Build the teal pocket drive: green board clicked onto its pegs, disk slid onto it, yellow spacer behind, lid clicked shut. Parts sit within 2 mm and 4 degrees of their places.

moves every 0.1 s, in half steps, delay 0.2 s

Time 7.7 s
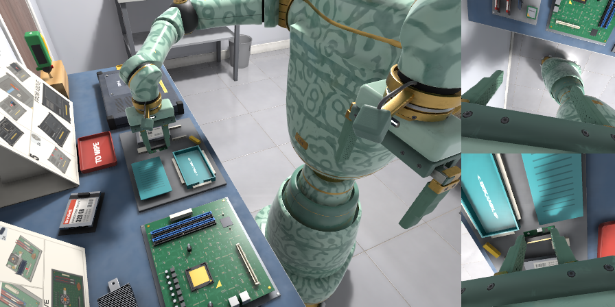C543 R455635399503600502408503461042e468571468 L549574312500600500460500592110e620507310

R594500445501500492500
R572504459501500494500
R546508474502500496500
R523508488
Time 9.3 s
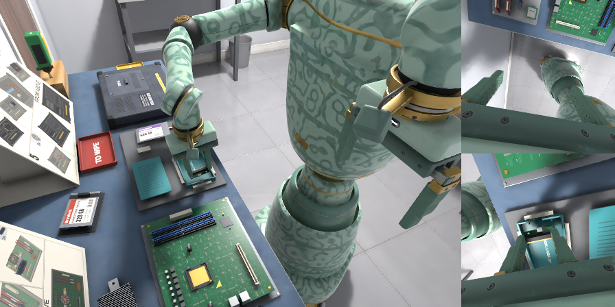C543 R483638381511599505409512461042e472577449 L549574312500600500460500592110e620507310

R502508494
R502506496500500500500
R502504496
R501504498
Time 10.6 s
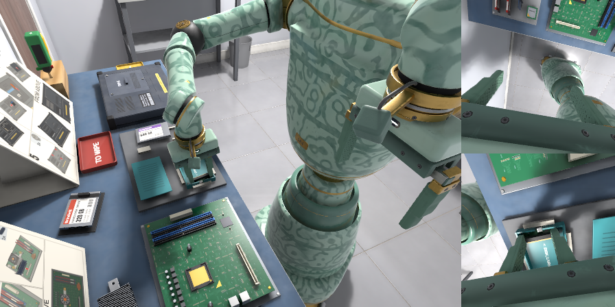C543 R483642379511599505409512461042e473579448 L549574312500600500460500592110e620507310

R500500500
hold
R500496500
R502492501
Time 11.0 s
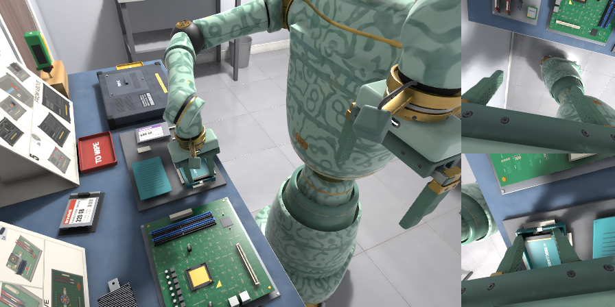C543 R483642379511599505409512461048e473579448 L549574312500600500460500592110e620507310

R502486501
R499482502499500502500
R497484501498500506474
R498490499495500511500
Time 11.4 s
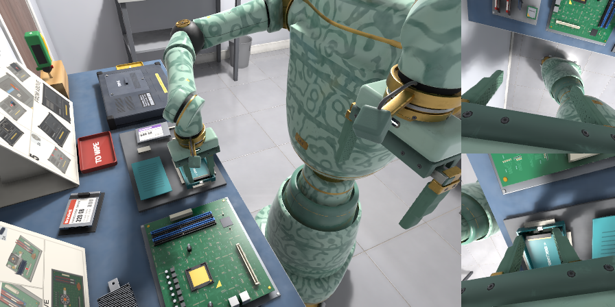C543 R483640379511599505409512461048e473578448 L549574312500600500460500592110e620507310

R500494500494500515500
R500496500492500514500
R500496500493500510500
hold
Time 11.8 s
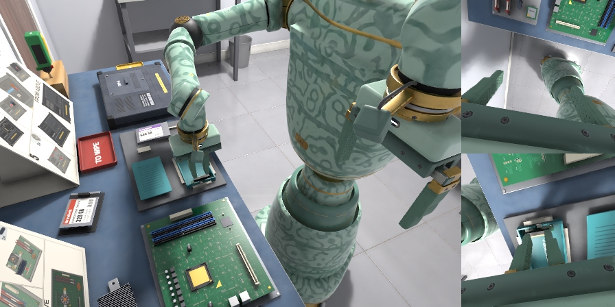C543 R483638379504600502408504460022e472576449 L549574312500600500460500592110e620507310

hold
hold
hold
hold
R501500503
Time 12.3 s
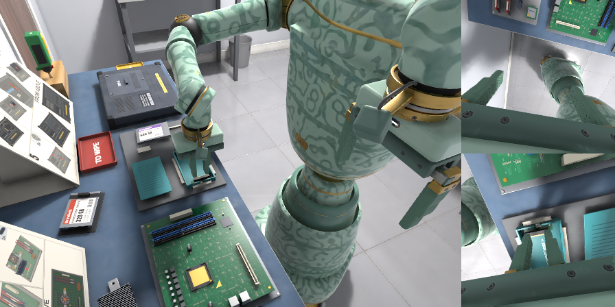C543 R483638379499600499408499460022e472576450 L549574312500600500460500592110e620507310

hold
hold
R500500500
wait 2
R500504500
R500508500502500501500
R500514500
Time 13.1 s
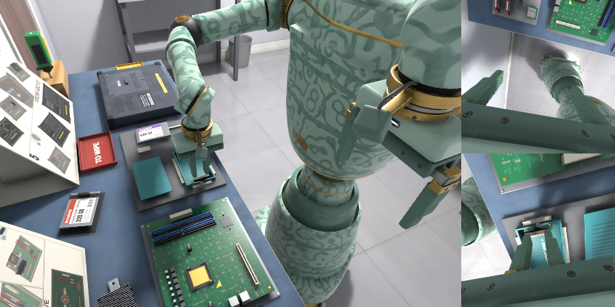C543 R483638379499600499408499460022e472576450 L549574312500600500460500592110e620507310

R500516500503500499500
R501516503
R500512500
R500510500
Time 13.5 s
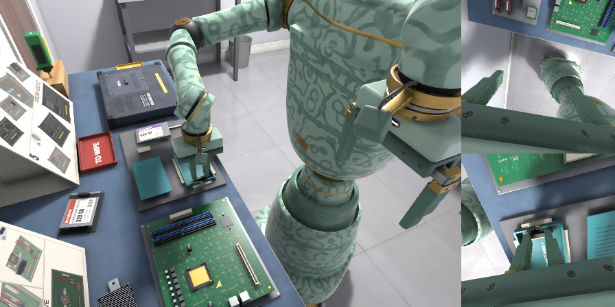C543 R483641379500600501408500460022e472578449 L549574312500600500460500592110e620507310

R500514500
R500520500e504518500
R500522500e505520498
R500524500
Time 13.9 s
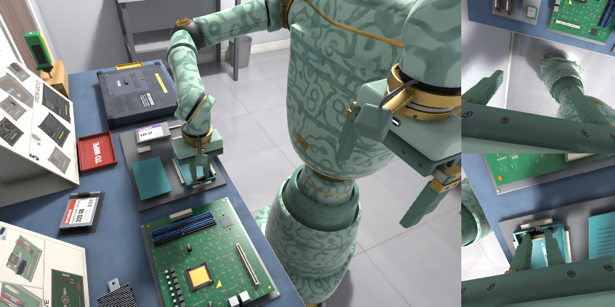C543 R483642379499600501408500460022e472578449 L549574312500600500460500592110e620507310

R500526500
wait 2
R500518500
R500508500
R500482500
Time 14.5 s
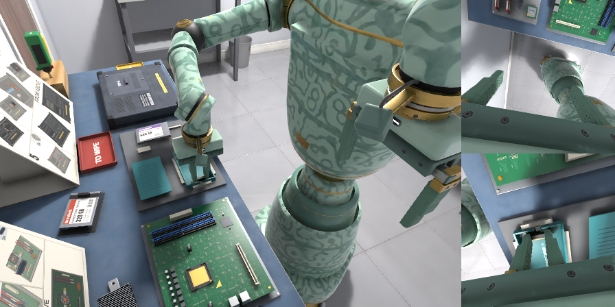C543 R483642379499600501408500460022e472579449 L549574312500600500460500592110e620507310

R499458502502502501540
R496446509500508500540
R489456519500518500540
R474476539500538500526
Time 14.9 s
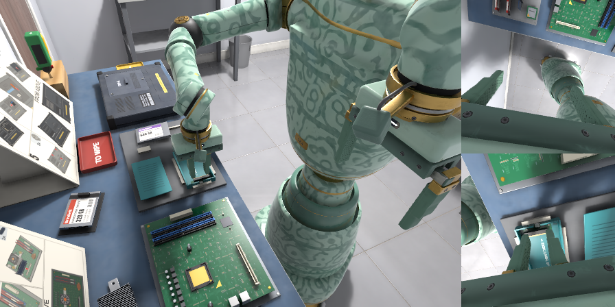C543 R482635380499600501407500463058e471574450 L549574312500600500460500592110e620507310

R462492558500556500500
R455500570500568500500
R452500575500572500500
R451500577499574502500e498520580
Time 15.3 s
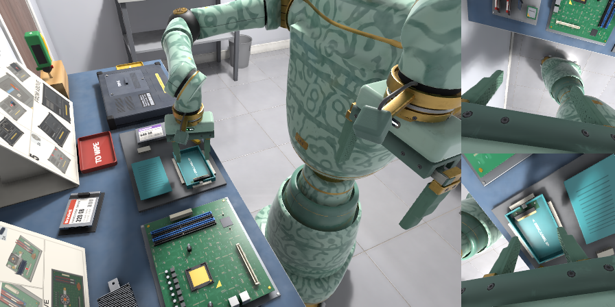C543 R475632390500600501400500498062e469574462 L549574312500600500460500592110e620507310

R451500577499574502500
R451500577500574500500
R451500577502574501500
R451500577502574501500
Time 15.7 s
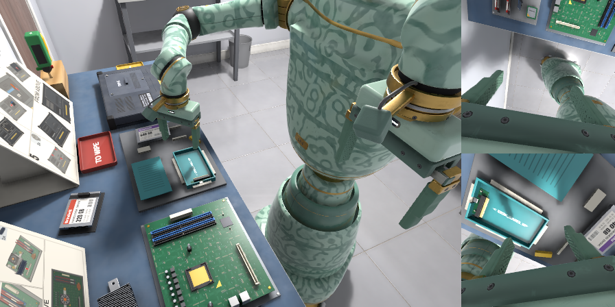C543 R467632405499600500410500544084e469577475 L549574312500600500460500592110e620507310

R451500577502572501500
R454502572502568501500
R460500561501560503500
R473500543501540503500
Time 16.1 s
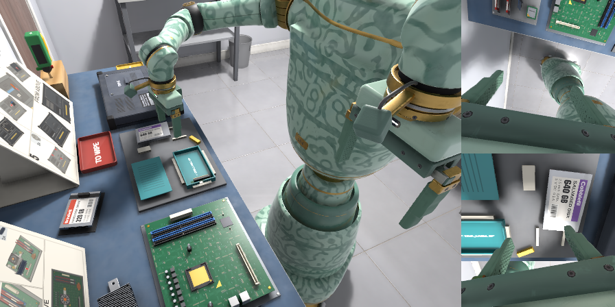C543 R456632423500600501451499587084e473579492 L549574312500600500460500592110e620507310

R485498524500522500500
hold
R499500502
hold
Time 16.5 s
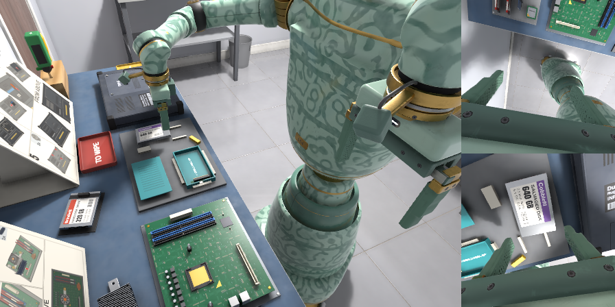C543 R452632429500600501470499595084e475579497 L549574312500600500460500592110e620507310

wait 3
R503504499
R503510499
R503518499
R502524501
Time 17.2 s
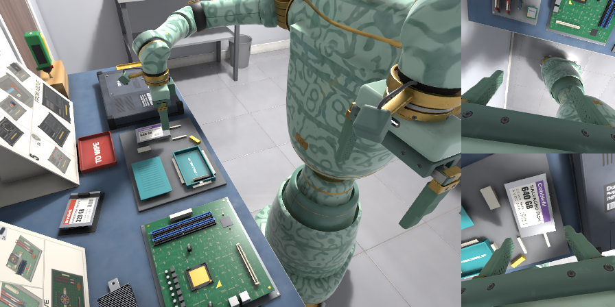C543 R452633429499600501469499595084e475580497 L549574312500600500460500592110e620507310

R502528501
R500526500
R501520498
R501514498
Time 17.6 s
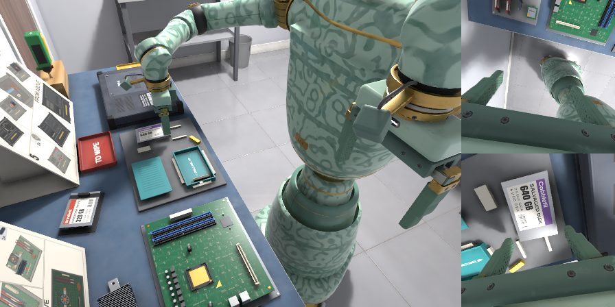C543 R452638429500600501469499595084e475582497 L549574312500600500460500592110e620507310

hold
R501502503
R502500501500500500476
hold
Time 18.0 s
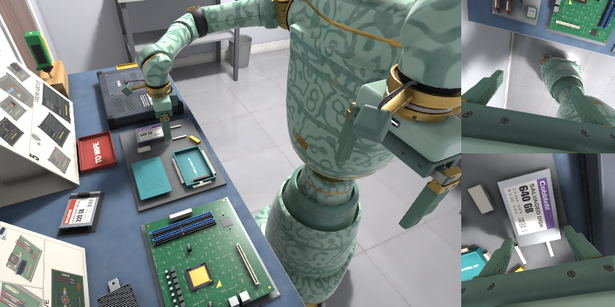C543 R452641429500600501469499595084e475583496 L549574312500600500460500592110e620507310

R500498500
hold
hold
hold
hold
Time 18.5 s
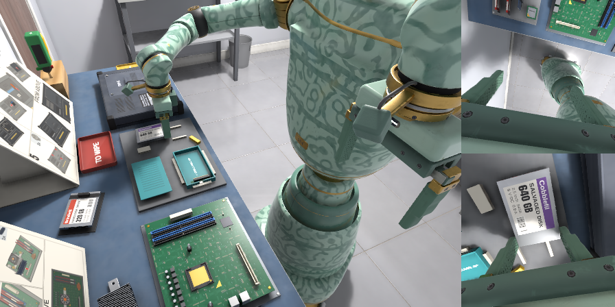C543 R452641429500600501469499595070e476583496 L549574312500600500460500592110e620507310

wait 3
R500488500
R500478500
R503466499
R503460497500494500500
R507470488500480500500
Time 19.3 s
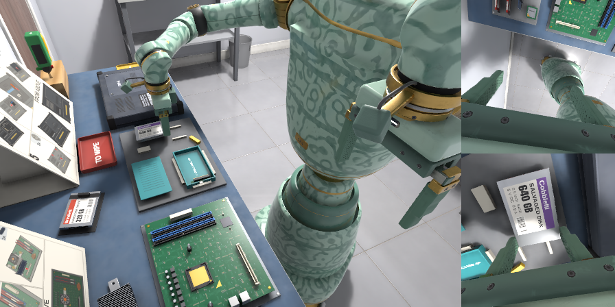C543 R452638429500600501469499595070e475582496 L549574312500600500460500592110e620507310

R515486480500462500500
R522496470500444500500
R527498462498430499500
R529498458498424499500
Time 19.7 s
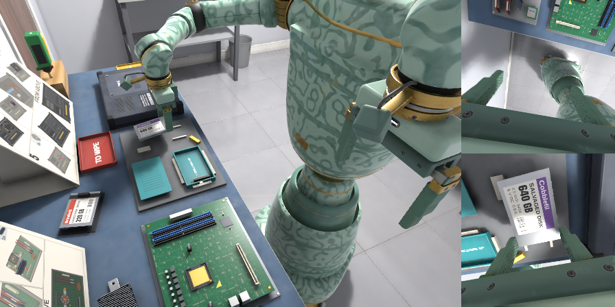C543 R454633426499600501451499587070e474579495 L549574312500600500460500592110e620507310

R529498458500424500500
R529498458500424500500
R529498458500424500500
R529498458500424500500e493494460
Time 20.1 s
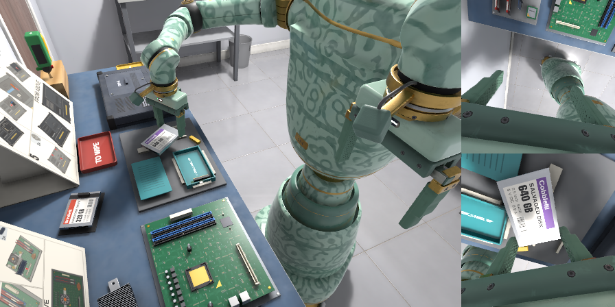C543 R460633416499600501410499543070e471576486 L549574312500600500460500592110e620507310

R528498460500424500500
R528498460501426498500
R525498463500430500500
R519502471500446500500
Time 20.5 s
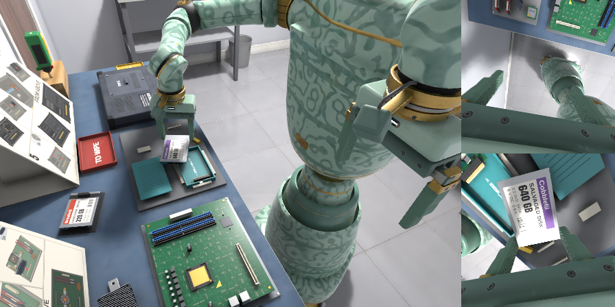C543 R465633408499600501400499495070e470575480 L549574312500600500460500592110e620507310

R514508482500466500500
R506508492500484500500
R501506498
R500502500
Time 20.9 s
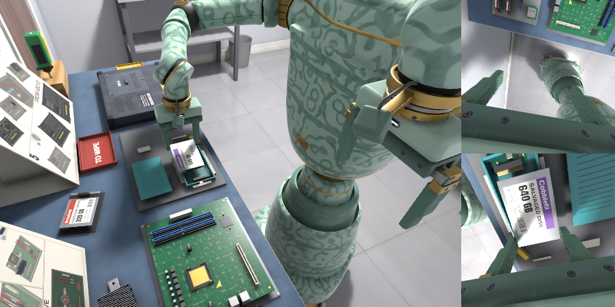C543 R469635402499600502408500461070e469573473 L549574312500600500460500592110e620507310

hold
hold
R504498500
R509498499
R513500501
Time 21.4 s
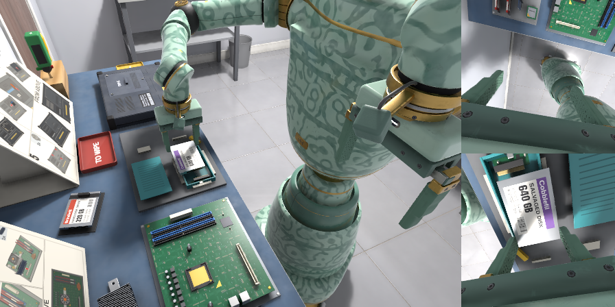C543 R469635402499600502408500461070e469573473 L549574312500600500460500592110e620507310

R514500502501498503500
R513502501
R509504499
R504508500
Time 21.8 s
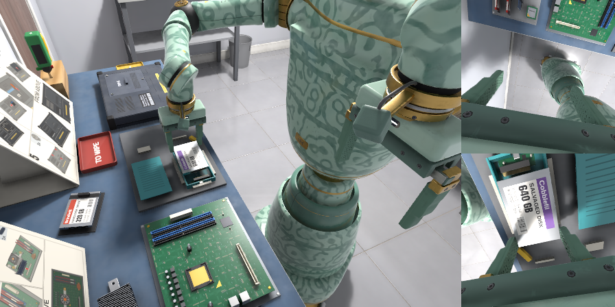C543 R471636402497600502408499460070e469573472 L549574312500600500460500592110e620507310

R500510500
R500510500
R502510501
R502510501
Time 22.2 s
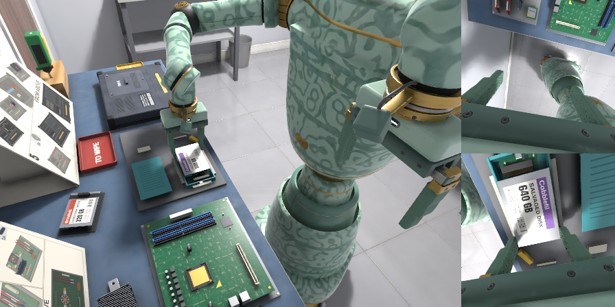C543 R472638402498600502408499460070e469574472 L549574312500600500460500592110e620507310

R500508500
R500506500
R501504498
R503502497
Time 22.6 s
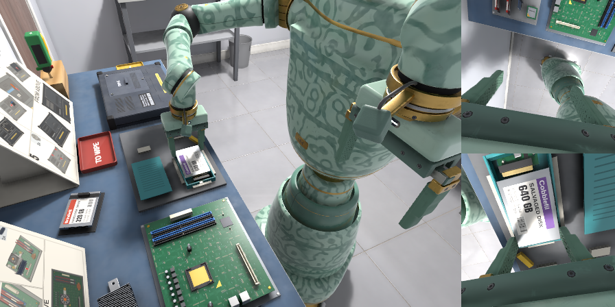C543 R472640402498600502408499460070e469575472 L549574312500600500460500592110e620507310

R504500495
R504500495
R502500494
R502500494
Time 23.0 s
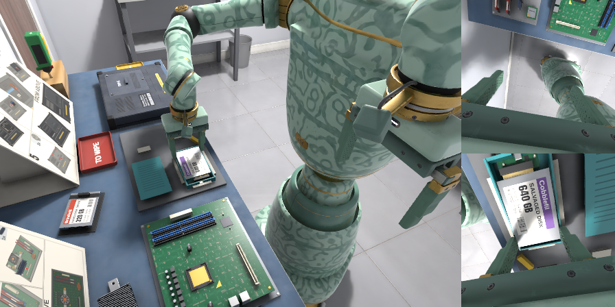C543 R472640401498600502408499460070e469576471 L549574312500600500460500592110e620507310

R504500495
R504500495
hold
R502500496
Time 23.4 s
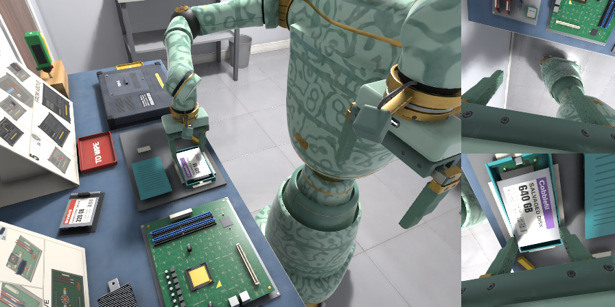C543 R473640400498600502408499461070e469576470 L549574312500600500460500592110e620507310

hold
hold
R502500496502500501510
R502500496502500501509
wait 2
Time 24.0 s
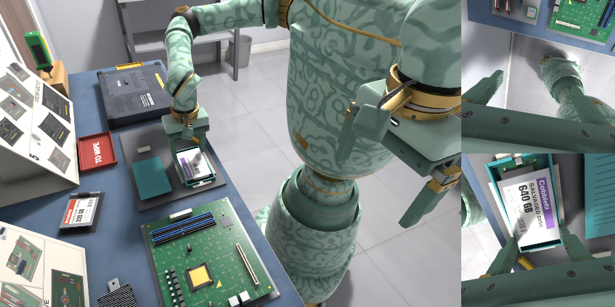C543 R473640399497600503408499460079e469576469 L549574312500600500460500592110e620507310

R501494503
R501486503
R501476503498504499475
R501466507498510499500
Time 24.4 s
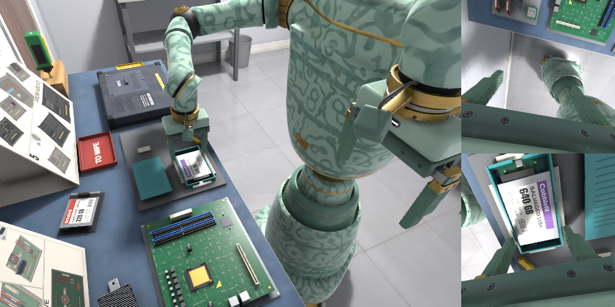C543 R473640399497600503408499460079e469576469 L549574312500600500460500592110e620507310

R504470517500524500500
R505482528500544500500
R507494540498562499500
R508498547498572499500e506526551
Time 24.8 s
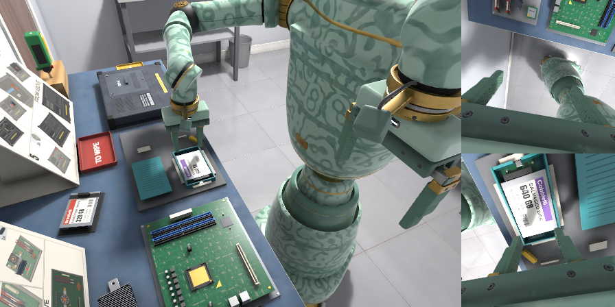C543 R473634401498600502405499468054e469573471 L549574312500600500460500592110e620507310

R508500551498578499500
R508500551498578499500
R507500549497574501500
R509500545499570502500
